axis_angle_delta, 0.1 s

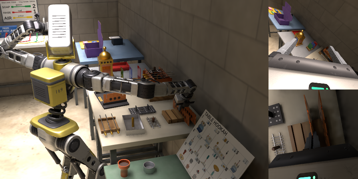R 448 -536 894, 28 36 -89, 79 -61 0, 3. L 253 277 1300, 97 -5 -23, 2 -96 29, 110. Base. Camera -924 -1250 1705, 72 56 -41, 61 -79 -1

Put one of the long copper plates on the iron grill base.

right position: 0.0 0.0 0.6; rotation: -0.67 -0.70 0.26 0.1; gripper: 0.0
base: 0.0 0.0 0.0
